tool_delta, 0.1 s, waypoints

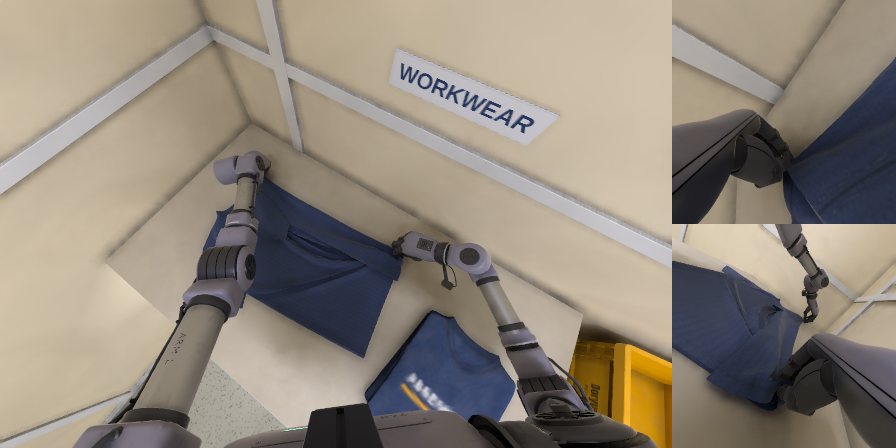R 211 736 180, -23 97 12, -87 -26 42, 0, tips 12 46 121, 21 55 126, 5 58 126, -11 48 121, -29 50 109. L -288 735 493, -28 94 19, -56 0 -83, 0, tips 15 -52 120, 21 -57 124, 5 -55 124, -11 -53 121, -30 -54 109. Base. Camera 763, 0 93 36, 100 0 0

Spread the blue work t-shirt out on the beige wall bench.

R500500499500500500500t505514493i499488494m500492495r499505500l500504500 L499499501t503493495i500510496m500502499r500497501l500497500 B500500500
